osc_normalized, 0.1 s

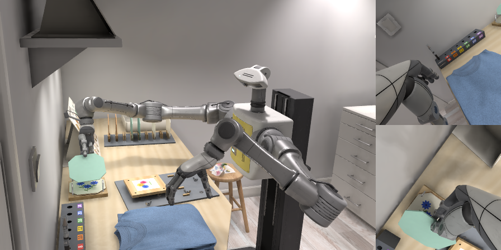R 796 -150 140, -3 88 -47, 1 -47 -88, 0, tips 17 41 134, 25 55 136, 7 55 135, -11 46 60. L 490 464 229, 0 0 -100, -100 0 0, 104, tips 9 10 133, 25 -112 135, 7 -113 135, -11 -113 131. Base. Camera 776 1434 772, -26 -92 -30, -96 26 2

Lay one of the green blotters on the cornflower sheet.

[-0.001, -0.001, -0.018, 0.012, -0.011, -0.014, 0.99, 0.000, 0.000, 0.000, 0.000, 0.000, 0.000, 0.000, 0.000, 0.000, 0.000, 0.000, 0.000, 0.000, 0.000, 0.000, 0.000, 0.000, 0.000, -1.00, 0.000, 0.000, 0.000, 0.000, 0.000, 0.000, 0.000, 0.000, 0.000, 0.000, 0.000, 0.000, 0.000, 0.000, 0.000]
